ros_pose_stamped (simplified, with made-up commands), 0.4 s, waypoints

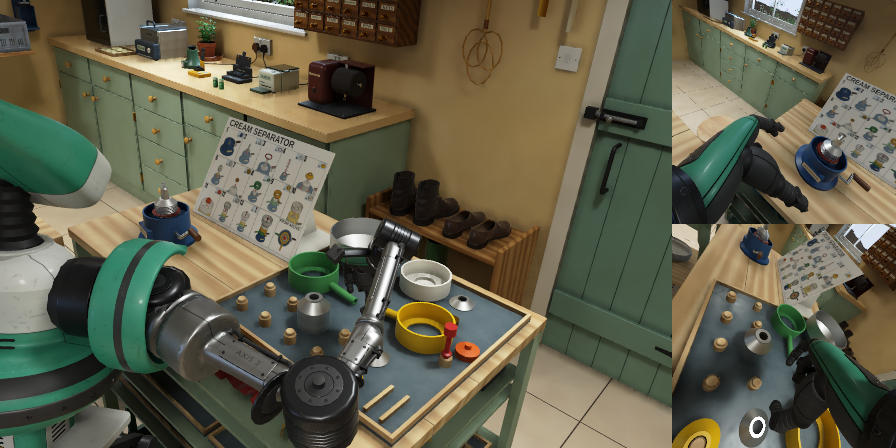R 340 -486 110, 0 1 -100, 87 48 1, 38, tips 15 10 114, 15 83 115, 6 44 75, -10 40 66, -21 39 59. L 577 242 171, 25 -78 -57, -95 -30 1, 96, tips 15 12 123, 23 -106 124, 6 -106 125, -10 -40 66, -21 -39 60. Base. Camera -562 -569 738, 88 13 -45, 17 -98 5
right_pose: {position: {x: 0.3401, y: -0.4862, z: 0.1104}, orientation: {x: -0.508, y: -0.862, z: -0.006, w: 0.003}}
right_gripper: {position: 0.0382}
right_thumb: {thumb_x: 0.0152, thumb_y: 0.0104, thumb_z: 0.1139}
right_index: {index_x: 0.0154, index_y: 0.0835, index_z: 0.1153}
right_middle: {middle_x: 0.0061, middle_y: 0.0437, middle_z: 0.0746}
right_ring: {ring_x: -0.0097, ring_y: 0.0402, ring_z: 0.0658}
right_little: {little_x: -0.0211, little_y: 0.0388, little_z: 0.0593}
left_pose: {position: {x: 0.5766, y: 0.2423, z: 0.1714}, orientation: {x: 0.717, y: -0.521, z: 0.372, w: 0.275}}
left_gripper: {position: 0.0960}
left_thumb: {thumb_x: 0.0151, thumb_y: 0.0123, thumb_z: 0.1230}
left_index: {index_x: 0.0232, index_y: -0.1056, index_z: 0.1243}
left_middle: {middle_x: 0.0060, middle_y: -0.1062, middle_z: 0.1253}
left_ring: {ring_x: -0.0103, ring_y: -0.0397, ring_z: 0.0656}
left_little: {little_x: -0.0211, little_y: -0.0386, little_z: 0.0604}
base: {forward: 0.0000, left: 0.0000, turn_left: 0.000}

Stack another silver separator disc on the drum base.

right_pose: {position: {x: 0.3101, y: -0.5353, z: 0.0553}, orientation: {x: -0.506, y: -0.862, z: -0.004, w: 0.003}}
right_thumb: {thumb_x: 0.0151, thumb_y: 0.0102, thumb_z: 0.1139}
right_middle: {middle_x: 0.0069, middle_y: 0.0437, middle_z: 0.0742}
right_ring: {ring_x: -0.0098, ring_y: 0.0401, ring_z: 0.0652}
right_little: {little_x: -0.0209, little_y: 0.0388, little_z: 0.0593}
left_pose: {position: {x: 0.5770, y: 0.2422, z: 0.1713}, orientation: {x: 0.717, y: -0.521, z: 0.371, w: 0.275}}
left_thumb: {thumb_x: 0.0151, thumb_y: 0.0120, thumb_z: 0.1231}
left_index: {index_x: 0.0226, index_y: -0.1057, index_z: 0.1242}
left_middle: {middle_x: 0.0055, middle_y: -0.1062, middle_z: 0.1253}
left_ring: {ring_x: -0.0104, ring_y: -0.0397, ring_z: 0.0656}
left_little: {little_x: -0.0206, little_y: -0.0384, little_z: 0.0609}
base: {forward: -0.0001, left: 0.0000, turn_left: 0.000}
